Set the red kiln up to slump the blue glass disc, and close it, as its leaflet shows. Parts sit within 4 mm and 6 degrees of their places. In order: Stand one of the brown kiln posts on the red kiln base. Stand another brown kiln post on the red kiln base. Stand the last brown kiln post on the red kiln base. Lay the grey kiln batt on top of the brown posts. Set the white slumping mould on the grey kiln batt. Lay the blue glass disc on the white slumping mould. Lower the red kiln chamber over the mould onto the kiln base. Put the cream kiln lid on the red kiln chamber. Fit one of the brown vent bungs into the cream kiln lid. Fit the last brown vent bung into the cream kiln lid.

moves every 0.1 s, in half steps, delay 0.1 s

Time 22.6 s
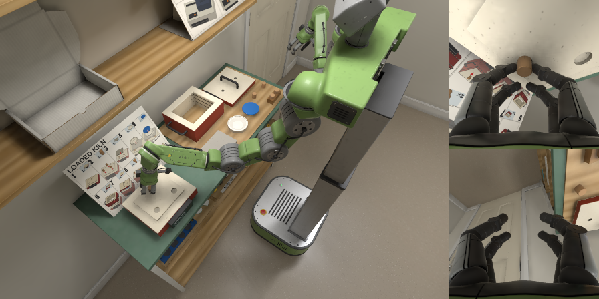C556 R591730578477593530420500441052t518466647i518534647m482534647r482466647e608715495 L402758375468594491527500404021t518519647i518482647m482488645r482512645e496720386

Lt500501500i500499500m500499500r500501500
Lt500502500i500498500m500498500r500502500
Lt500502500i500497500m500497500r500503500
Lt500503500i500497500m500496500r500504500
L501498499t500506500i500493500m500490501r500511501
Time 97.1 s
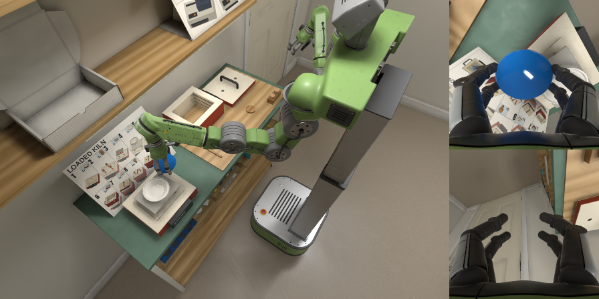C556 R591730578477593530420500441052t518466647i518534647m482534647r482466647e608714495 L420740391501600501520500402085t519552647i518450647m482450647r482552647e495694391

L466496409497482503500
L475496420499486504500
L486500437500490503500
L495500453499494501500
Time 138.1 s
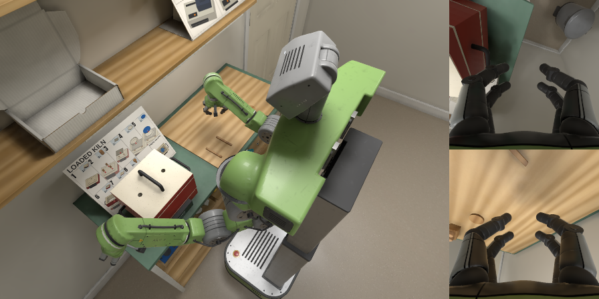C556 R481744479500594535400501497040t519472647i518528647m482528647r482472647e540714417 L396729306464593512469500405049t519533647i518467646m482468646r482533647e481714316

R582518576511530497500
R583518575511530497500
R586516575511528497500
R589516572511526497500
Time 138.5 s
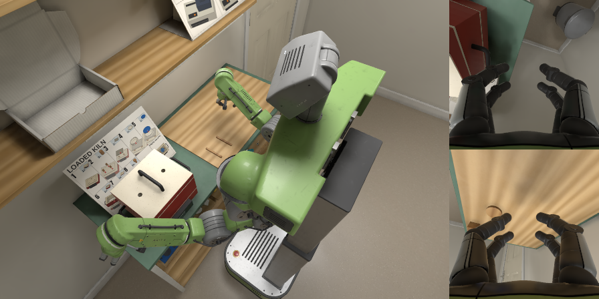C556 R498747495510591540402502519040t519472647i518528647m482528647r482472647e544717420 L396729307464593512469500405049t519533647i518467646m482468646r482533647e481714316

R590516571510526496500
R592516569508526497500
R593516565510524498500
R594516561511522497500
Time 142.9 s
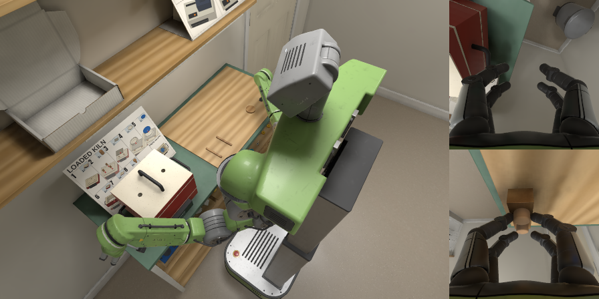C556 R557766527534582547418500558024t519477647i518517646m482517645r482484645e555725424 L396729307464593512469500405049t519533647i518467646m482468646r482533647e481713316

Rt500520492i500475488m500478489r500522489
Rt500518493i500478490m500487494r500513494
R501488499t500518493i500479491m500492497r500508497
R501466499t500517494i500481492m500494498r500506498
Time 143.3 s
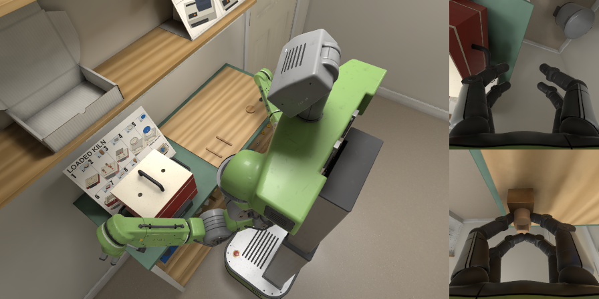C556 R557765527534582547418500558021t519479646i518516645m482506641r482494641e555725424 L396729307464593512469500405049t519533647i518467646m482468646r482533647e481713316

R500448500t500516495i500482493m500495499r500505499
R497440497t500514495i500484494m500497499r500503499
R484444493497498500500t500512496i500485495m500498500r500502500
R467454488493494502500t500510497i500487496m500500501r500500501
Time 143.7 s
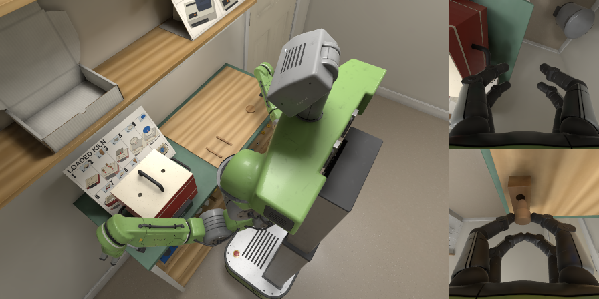C556 R555754527533582547418500557022t519479647i518517646m482507642r482494642e554722425 L396729307464593512469500405049t519533647i518467646m482468646r482533647e481713316

R444462480490488499500t499509497i500489496m500502501r500498501
R422468469487484499500t499508498i500491497m500503501r500497501
R409474459487480499500t500506498i500493497m500505501r500495501
R403476454489474500500t500505499i500494498m500505502r500495502
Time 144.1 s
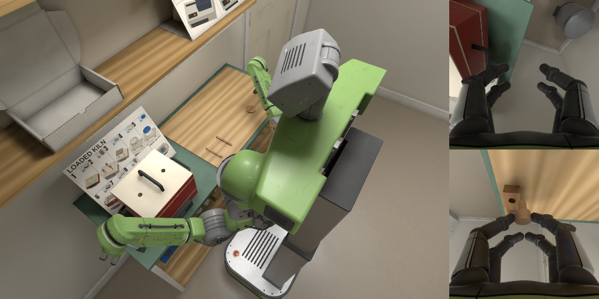C556 R540747521529585544412505548023t518479647i518518646m482510643r482491644e551718426 L396729307464593512469500405049t519533647i518467646m482468646r482533647e481713316

R403478448487470499500m500504501r500496501
R401476447487470499500t500506498i500491497m500501500r500499500
R401478444489468500500
R403480442489464500500m500499500r500501500
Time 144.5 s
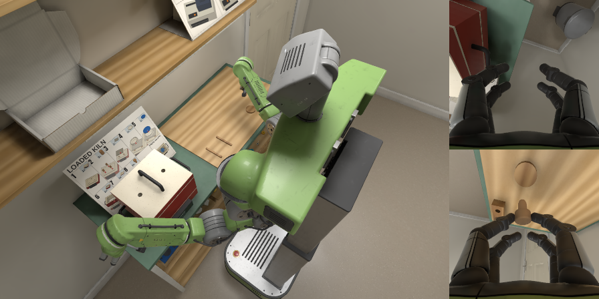C556 R519743510521588543404509527023t518479647i518518646m482513644r482488644e547714423 L396729307464593512469500405049t519533647i518467646m482468646r482533647e481713316

R406480442487462499500t500507498i500489497m500498500r500502500
R406478442489462497500t500508497i500488496m500497499r500503499
R408478442490462499500i500489496e474488498 Le500498500
R414478442490460499500t500507498i500491497m500499500r500501500
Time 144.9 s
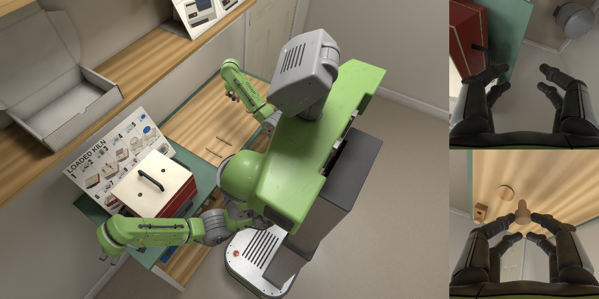C556 R499738498511591541401512500023t518479647i518518646m482510644r482490644e542711421 L396729307464593512469500405049t519533647i518467646m482468646r482533647e481713316

R418478443490460499500t500506498m500501500r500499500
R421476443493460499500
R423476442493460499500i499492497m500502500r500498500
R425476442493460499500
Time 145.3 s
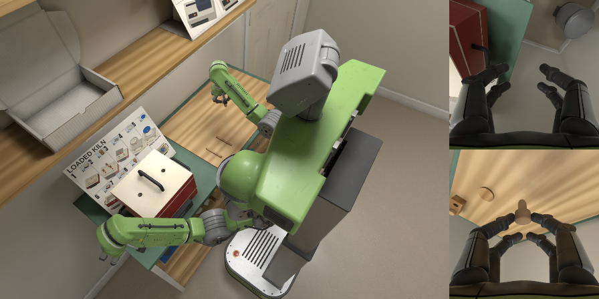C556 R482734485501593538405513471023t518479647i518518646m482511644r482489644e537708420 L396729307464593512469500405049t519533647i518467646m482468646r482533647e481713316

R428476442494460500500t500507498i499490496m500499500r500501500
R431476442496460501500t500509497i499487495m500497499r500503499
R435474440496460501500i499487495m500496499r500504499
R437474439496460501500i499487496
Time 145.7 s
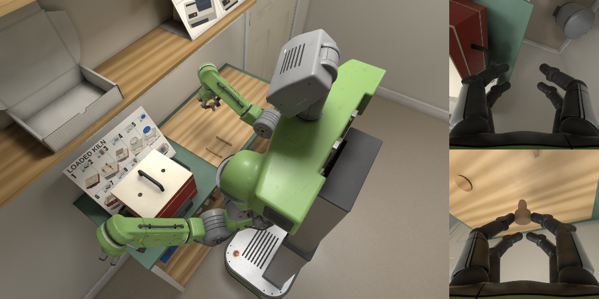C556 R466729473491594534418512445022t518479647i518517646m482509643r482491643e532705418 L396729307464593512469500405049t519533647i518467646m482468646r482533647e481713316

R440474439494460503500i499489496m500499500r500501500
R441474437496460504500t500508498i499490497m500501501r500499501
R442472436496460504500t500507498i499491497m500502501r500498501
R444474435497460503500i499492497m500503501r500497501
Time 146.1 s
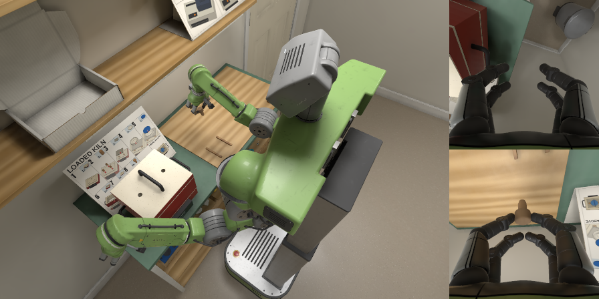C556 R453724459481594527437510423023t518479647i518518646m482509644r482491644e527702416 L396729306464593512469500405049t519533647i518467646m482468646r482533647e481713316

R444472435496460504500t500506498i499493498m500504501r500496501
R445472433496460504500t500505498i499494498m500504501r500496501
R445472430494460506500t500505499i499494498
R446472429496460507500t500506498i499491497m500501500r500500499
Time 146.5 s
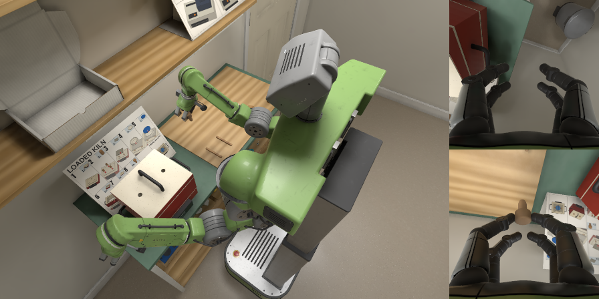C556 R440718445472594518461506408023t518479647i518518646m482513644r482487645e521698414 L396729306464593512469500405049t519533647i518467646m482468646r482533647e481713316

R449472429496462507500t500508498i499488496m500496499r500504499
R451472424496462507500i499488496
R449474420494460506500t500509497i499487496m500496499r500504499
R449472420493460507500t500508498i499489497m500499500r500501500
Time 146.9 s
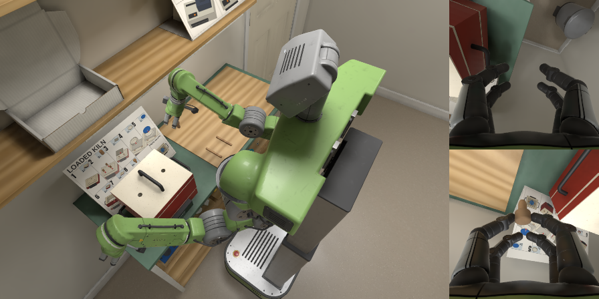C556 R429713428465594507488503401023t518479647i518518646m482510644r482491643e515694411 L396729306464593512469500405049t519533647i518467646m482468646r482533647e481713316

R450474416494460509500t500506498i499492498m500502501r500498501
R450474410494462509500t500505498i499493498m500504501r500496501
R452474406494462509500t500504498i499494498m500505501r500495501
R454474403494462509500t500503499i498495498m500505501r500495501
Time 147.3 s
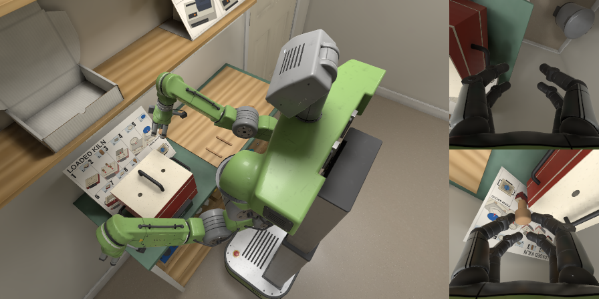C556 R418708409461592492516499401023t518479647i518518647m482513645r482488644e508690408 L396729306464593512469500405049t519533647i518467646m482468646r482533647e481713316

R457478400494464509500t500505499i498493498m500501501r500498501
R459480399495466511500t500508498i498489496m500496499r500504499
R461486396495468511500t500511497i498486495m500492497r500508497
R466494395495472511500t500509497i498486495r500506498
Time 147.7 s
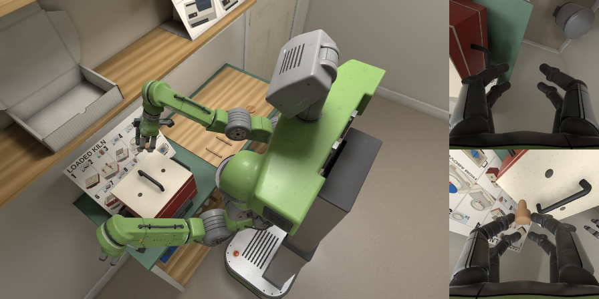C556 R408704388459589479541498409022t518479647i518518646m482511644r482489644e501687401 L396729306464593512469500405049t519533647i518467646m482468646r482533647e481713316

R470506393495474511500t500507498i498489497m500499500r500501500
R477520394495478514500t500506498i498492497m500504501r500497501
R486532403496482513500t500504499i498494498m500506502r500495502
R493544418496488510500t500503499i498495498m500506502r500494502
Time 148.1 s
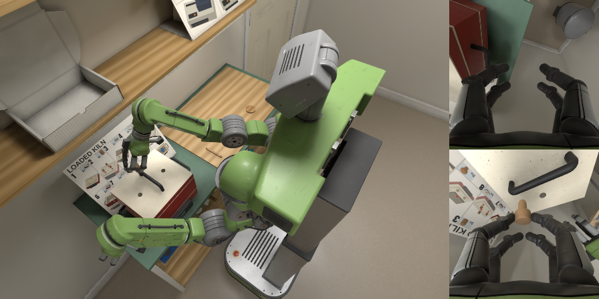C556 R403708365457585470555499417023t518479647i518518647m482512644r482489644e498689394 L396730306464593512469500405049t519533647i518467646m482468646r482533647e481713316

R499546438496492510500i498495499
R503542456497496509500i498495499
R505532472497498506500t500505499i498492498m500499500r500501500
R507522481t500506498i498491497m500498499r500502499
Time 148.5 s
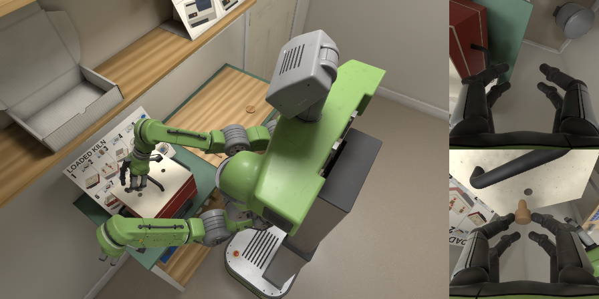C556 R402717354454582466559500419023t518479647i518518647m482515645r482486645e500696390 L396729306464593512469500405049t519533647i518467646m482468646r482533647e481713316

R506510491i498491497
R506502497i498493498
R503500500t500505498i498493497r500499500
Ri498493497r500500501
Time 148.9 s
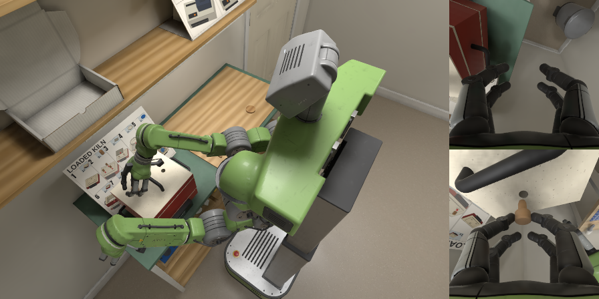C556 R402718353454582466559500419023t518479647i518518647m482513644r482487644e501698389 L396729306464593512469500405049t519533647i518467646m482468646r482533647e481713316

Ri498492497r500501500
Rt500507498i498489496m500497499r500504499
Rt500508498i498488496m500495499r500505498
R506496503i498488496
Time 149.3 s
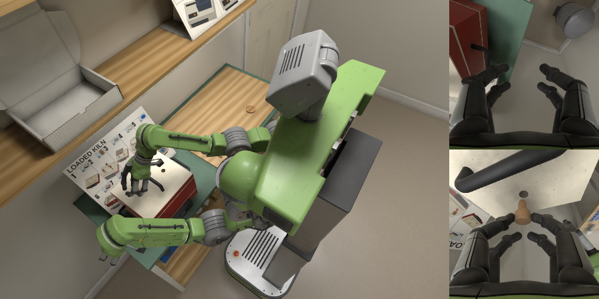C556 R402718353454582466559500419023t518479647i518518646m482511644r482490644e501697389 L396729306464593512469500405049t519533647i518467646m482468646r482533647e481713316

Ri498489497m500498500r500501500
Rt500507498i498491497m500501501r500498501
R504498501t500506498i498493498m500504501r500496501
Rt500504498i498494498m500505501r500495501
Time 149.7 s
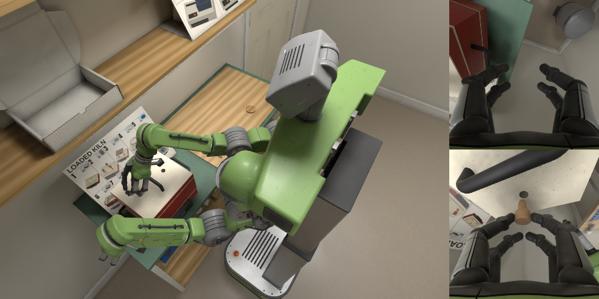C556 R403718354454582466559500419023t518479647i518518647m482510644r482489644e501698390 L396729306464593512469500405049t519533647i518467646m482468646r482533647e481713316

Rt500503499i498496499m500506502r500495502
Ri498496499m500504501r500497501
Rt500507498i498490497m500497499r500503499
Rt500509498i498488496m500494498r500506498
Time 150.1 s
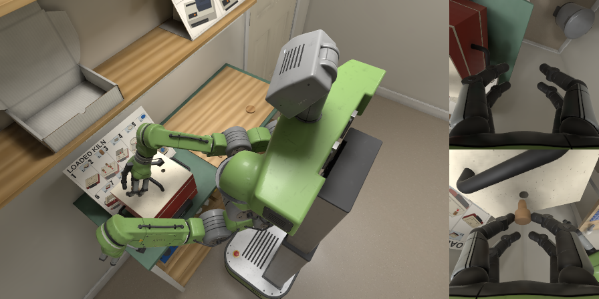C556 R403718354454582466559500419023t518479647i518518647m482515645r482486645e501698390 L396729306464593512469500405049t519533647i518467646m482468646r482533647e481713316

Ri498488496m500494498
Ri498489496m500497499
Rt500506498i498492497m500501500r500499500
R503500500t500504498i498494498m500505501r500495501
R506514497500500503500t500504499i498495499m500506502r500494502
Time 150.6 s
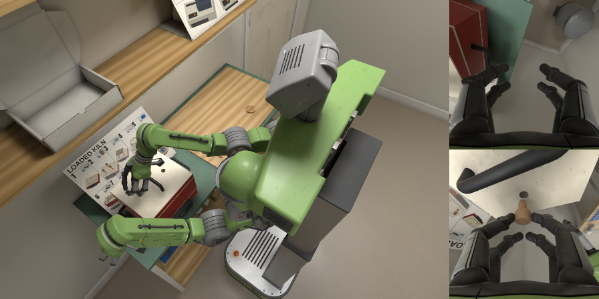C556 R403718354454582466559500419023t518479647i518518647m482510644r482490644e501698390 L396729306464593512469500405049t519533647i518467646m482468646r482533647e481713316

R508528497t500503499i499496499m500505502r500495502
R508536497t500505498i499492497m500500501r500500501
R504532499t500506498i499491497m500498499r500502499
R503530500i498492497
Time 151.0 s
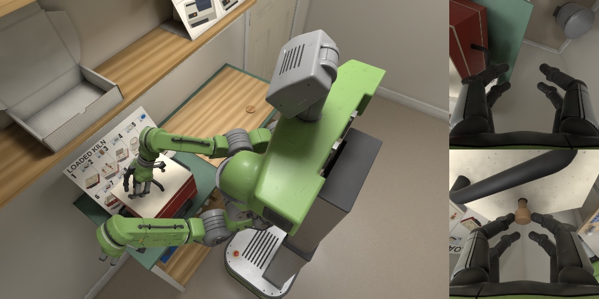C556 R403724353453582466559500419023t518479647i518518647m482515646r482486646e503702390 L396729306464593512469500405049t519533647i518467646m482468646r482533647e481713316

R504526501i498492497
R504514501i498491497m500498499r500502499
Rt500507498i498490496m500498499r500502499
Rt500508497i498489496m500497499r500503499
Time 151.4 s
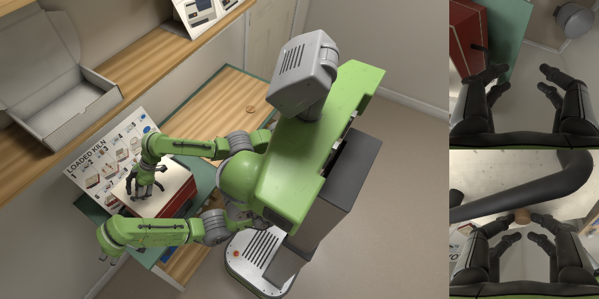C556 R403728353453582466559500419023t518479647i518517646m482512644r482488644e504704390 L396729306464593512469500405049t519533647i518467646m482468646r482533647e481713316

Rt500508498i498489497
Ri498490497
Ri498490497
Rt500504499i499495498
Rt500500499i500499500
Rt500499500i500501500m500502500r500498500
Rt500498500i500502500m500503500r500497500
Rt500498500i500502500m500504500r500496500
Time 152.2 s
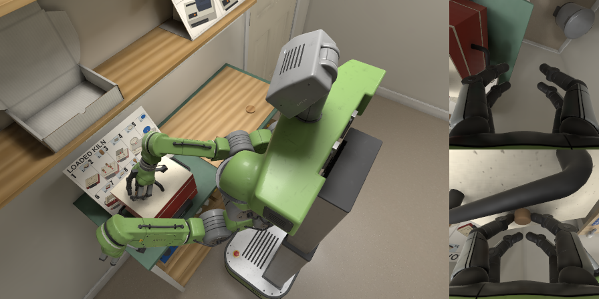C556 R403728353453582466559500419026t518477647i518519646m482511643r482489643e504704390 L396729306464593512469500405049t519533647i518467646m482468646r482533647e481713316

Rt500497500i500503500
Rt500492500i500510500m500511502r500488502
Rt500492500i500511500m500512503r500487503
Rt500493499i500510500m500511502r500489502
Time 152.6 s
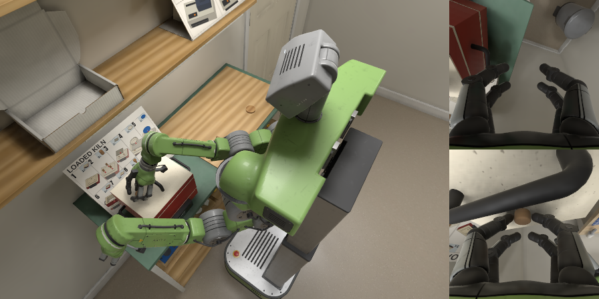C556 R403728353453582466559500419036t518472647i518524646m482518645r482482645e504704390 L396729306464593512469500405049t519533647i518467646m482468646r482533647e481713316

Rt500497499i500507500r500494501
R503488500t500502500m500504501r500497501
R503468500t500504500
R507450510i500499500r500499500
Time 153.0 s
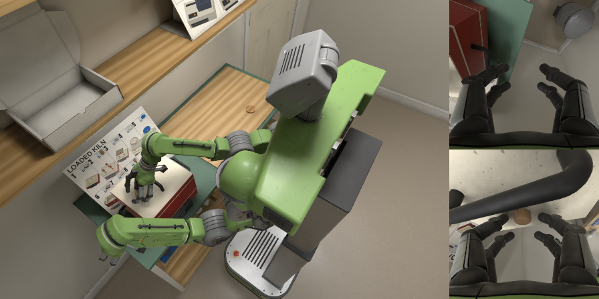C556 R403727353453582466559500419047t518469646i518532646m482527646r482473647e503703390 L396729306464593512469500405049t519533647i518467646m482468646r482533647e481713316

R516444524500502500500t500502500i500496500r500499500
R525446546501506496500
R532448567503508494500
R540458586504512490500
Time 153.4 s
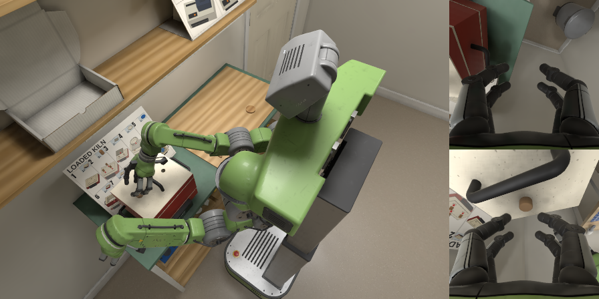C556 R406716360453582468557500418041t518472646i518529646m482528647r482472647e504698393 L396729306464593512469500405049t519533647i518467646m482468646r482533647e481713316

R546474597504516487500
R548488602504520484500
R550500607505522483500
R550508607505524483500
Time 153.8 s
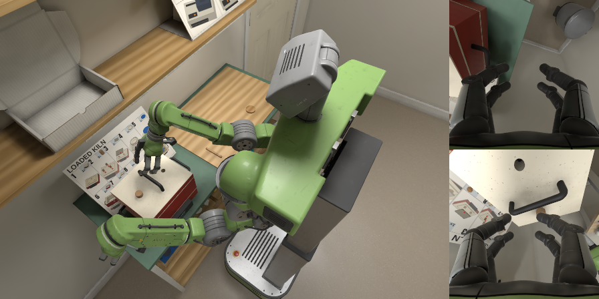C556 R415711380457587475546498411041t518472646i518529646m482528647r482472647e509696400 L396729306464593512469500405049t519533647i518467646m482468646r482533647e481713316

R550514604504524484500
R551518605504526484500
R553520604504528487500
R553524604505530489500
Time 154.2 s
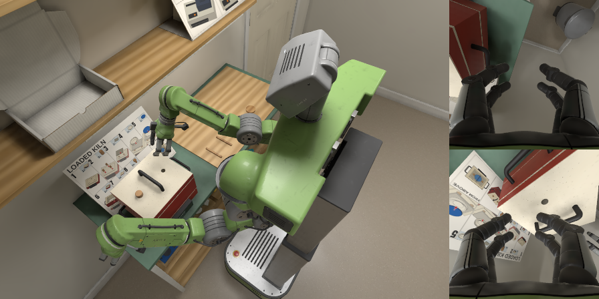C556 R425714402462591485529496404041t518472646i518529646m482528647r482472647e516697407 L396729306464593512469500405049t519533647i518467646m482468646r482533647e481713316

R551526602504530490500
R553526601503530489500
R556526601503532489500
R556526601503534491500
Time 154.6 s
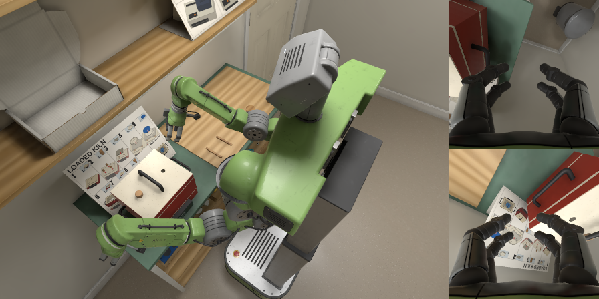C556 R435720423466594494508497400041t518472646i518529646m482528647r482472647e523699412 L396729306464593512469500405049t519533647i518467646m482468646r482533647e481713316

R557528599501534493500
R560526597501534493500
R561526595501536493500
R562524594503536494500
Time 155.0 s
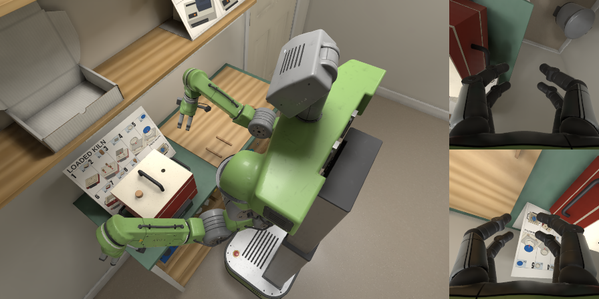C556 R447725444471596503483498401041t518472646i518528646m482528647r482472647e529701416 L396729306464593512469500405049t519533647i518467646m482468646r482533647e481713316

R564522592501536496500
R567520592501538496500
R571520591499538496500
R575520586499538496500
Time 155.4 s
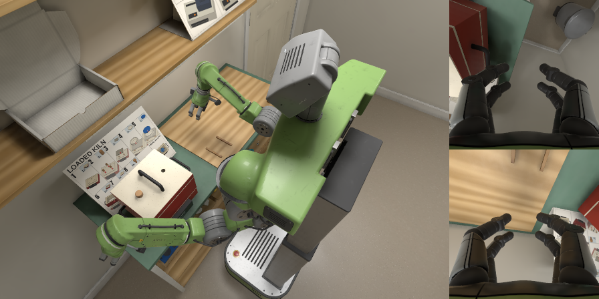C556 R460730464476596510458499409041t518472646i518528646m482528647r482472647e534703420 L396729306464593512469500405049t519533647i518467646m482468646r482533647e481713316

R579518585500536497500
R579518582500536497500
R581518581500536497500
R583518578501536499500
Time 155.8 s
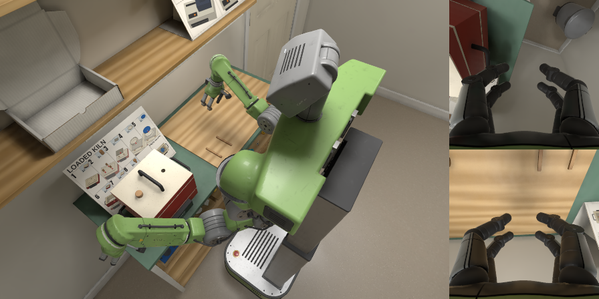C556 R476734482481597514436498424041t518472646i518528646m482528647r482472647e539704424 L396729307464593512469500405049t519533647i518467646m482468646r482533647e481713316

R585518576501536499500
R586520575501536499500
R586520575501534499500
R588522573501534499500
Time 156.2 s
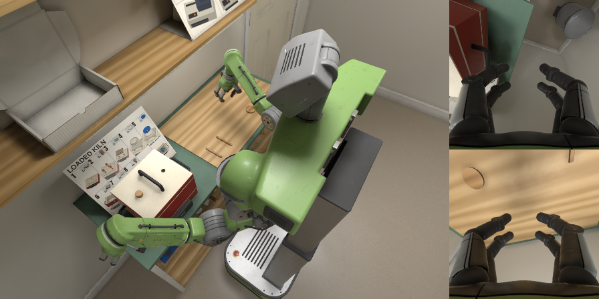C556 R493739498485597518418499443041t518472646i518528646m482528647r482472647e544706428 L396729307464593512469500405049t519533647i518467646m482468646r482533647e481713316

R586522572501532499500
R588524571501532499500
R588524571501530499500
R589524569503528500500
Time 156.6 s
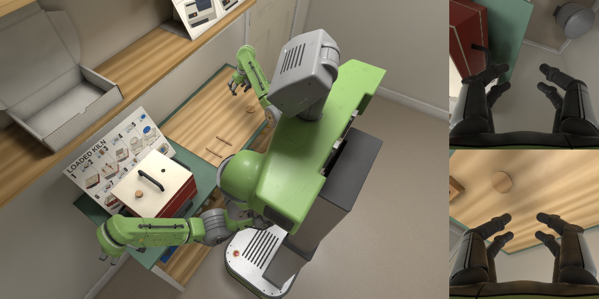C556 R514744515491597521406499466041t518472646i518528646m482528647r482472647e547707435 L396729307464593512469500405049t519533647i518467646m482468646r482533647e481713316

R590526565504528501500
R594528561506526500500
R596526556506524500500
R597526552507522498500
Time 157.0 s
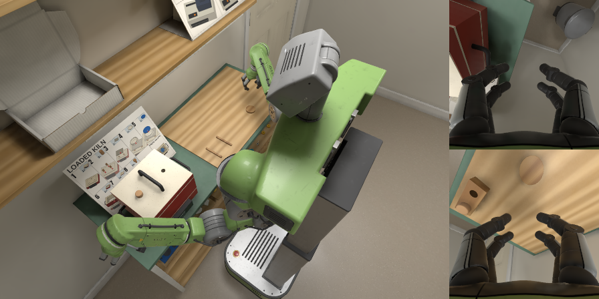C556 R530750527495597524402499482041t518472646i518528646m482528647r482472647e552708441 L396729307464593512469500405049t519533647i518467646m482468646r482533647e481713316

R600528546507520498500
R597528538507516498500
R590528528508514500500
R574526516511510500500
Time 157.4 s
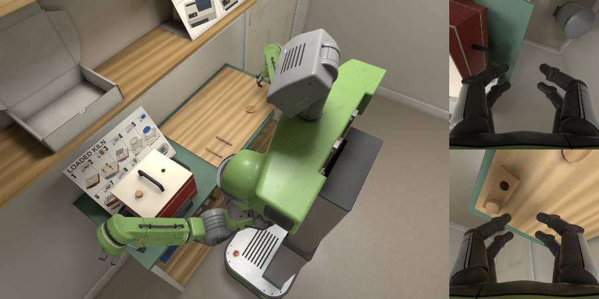C556 R551756537498596528400499495041t518472646i518528646m482528647r482472647e558711444 L397729307464593512469500405049t519533647i518467646m482468646r482533647e481713316

R557522505510506498500
R538516498507504498500
R525512494506502500500
R513506496
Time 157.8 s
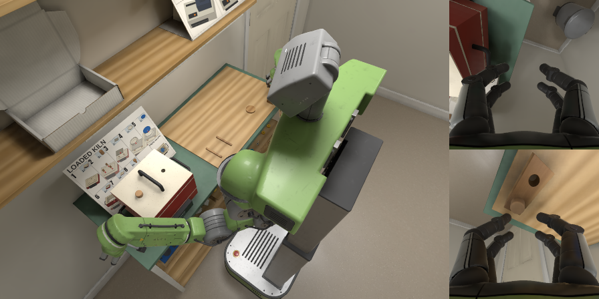C556 R562760539500594533400500500041t518472646i518528646m482528647r482472647e561714442 L397729307464593512469500405049t519533647i518467646m482468646r482533647e481713316

hold
hold
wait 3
R499498496
hold
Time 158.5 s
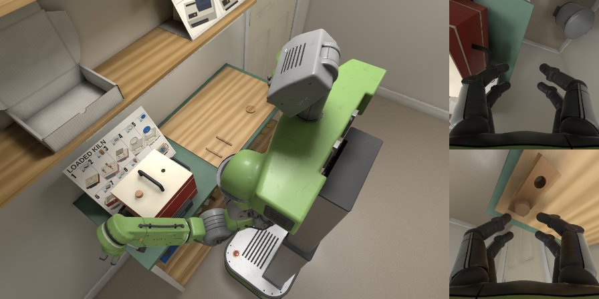C556 R562761538500594534400500500041t518472646i518528646m482528647r482472647e562715441 L397729307464593512469500405049t519533647i518467646m482468646r482533647e481713316

hold
hold
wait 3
R503514500501502499500
R503526500
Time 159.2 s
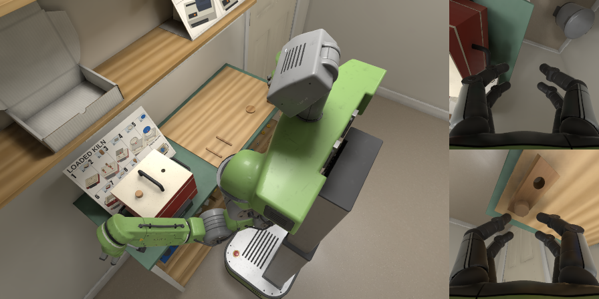C556 R562761538500594534400500500041t518472646i518528646m482528647r482472647e561715441 L397729307464593512469500405049t519533647i518467646m482468646r482533647e481713316

R503530500
R503522500
R503512500
hold
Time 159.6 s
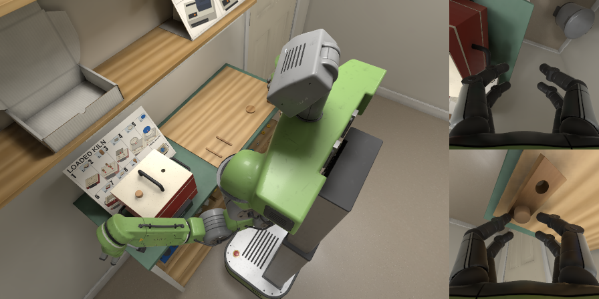C556 R563767539500594534400500501041t518472646i518528646m482528647r482472647e561717441 L396729307464593512469500405049t519533647i518467646m482468646r482533647e481713316

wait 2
Rt500505500i500495500m500494500r500505500
Rt500510500i500490500
Rt500504500m500494500r500505500
Rt500504500i500496500m500494500r500505500
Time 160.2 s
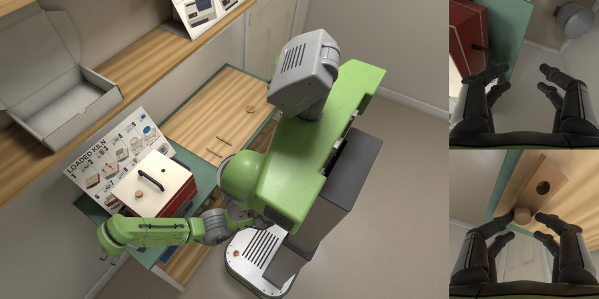C556 R563767539500594534400500501029t518478646i518523646m482523647r482476647e561717441 L397729307464593512469500405049t519533647i518467646m482468646r482533647e481713316

Rt500499500i500501500r500505500
Rt500503500i500495499m500496499r500504499
Rt500509497i500486495m500489495r500511496
Rt500516494i500476491m500480491r500519492
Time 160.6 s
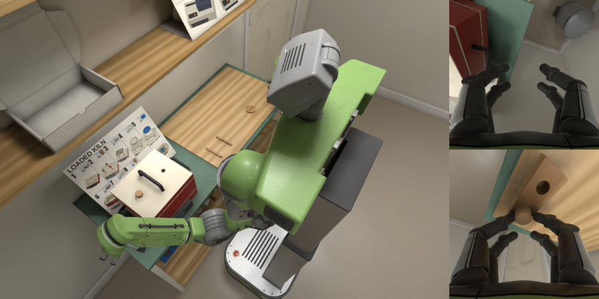C556 R563767539500594534400500501027t518479647i518522647m482517646r482481646e561717441 L396729307464593512469500405049t519533647i518467646m482468646r482533647e481713316

Rt500516493i500476490m500481491r500519491
Rt500509497i500487496m500497499r500503499
R501486499t500506498i500491497m500505502r500496502
R501466499i500492497r500496502
